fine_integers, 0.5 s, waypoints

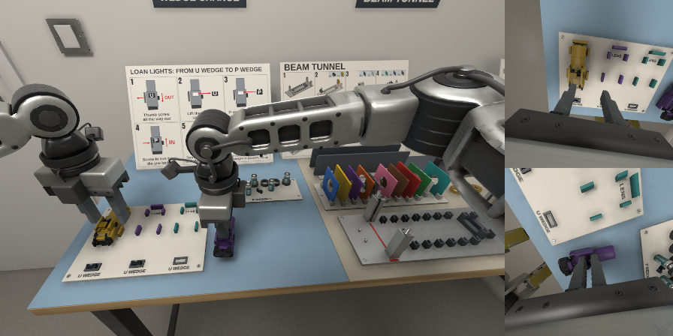R 403 17 44, 1 0 -100, 99 -13 1, 10. L 430 234 79, 0 0 -100, -13 -99 0, 46. Base. Camera 127 -9 397, 80 -9 -59, -11 -99 0
40334,1728,4423,23545,20688,98,954,43037,23383,7865,31336,-2025,-39,4555,0,0,0

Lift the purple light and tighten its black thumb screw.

39304,-5,11115,28767,19594,237,3426,42949,17530,8529,31336,-2027,-35,4555,-4,0,-1
